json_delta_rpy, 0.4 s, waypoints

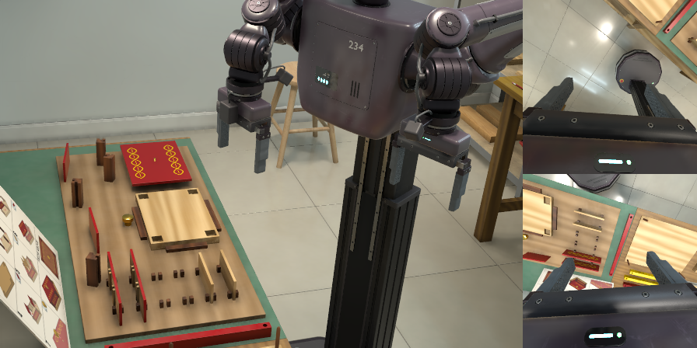R 456 20 391, 0 0 -100, 18 98 0, 110. L 360 365 425, 0 0 -100, 0 -100 0, 110. Base. Camera 1466 938 1103, -66 -57 -48, -67 74 6

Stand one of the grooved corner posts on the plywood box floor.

{"right": {"position": {"x": 47.3, "y": -78.9, "z": -25.7}, "rotation": {"roll": 0.2, "pitch": -0.1, "yaw": -41.7}, "grip": 0.42}, "left": {"position": {"x": 0.8, "y": -1.1, "z": 0.0}, "rotation": {"roll": 0.1, "pitch": 0.0, "yaw": 0.0}}}
